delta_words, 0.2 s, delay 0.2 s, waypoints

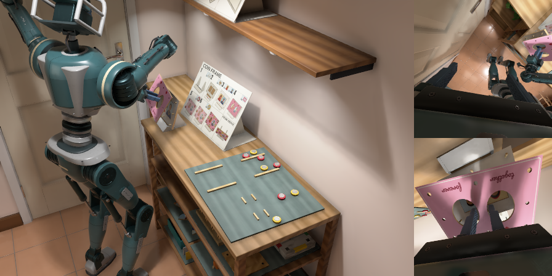R -261 913 1736, 77 53 36, -35 -12 93, 27. L -610 556 1916, 0 100 0, 81 0 -59, 110. Base. Camera 1879, -1 55 83, 100 1 0

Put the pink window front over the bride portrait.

R down 61 away 3 tipnear 1 ccw 4 tipright 14 close 27 L right 0 B500500500
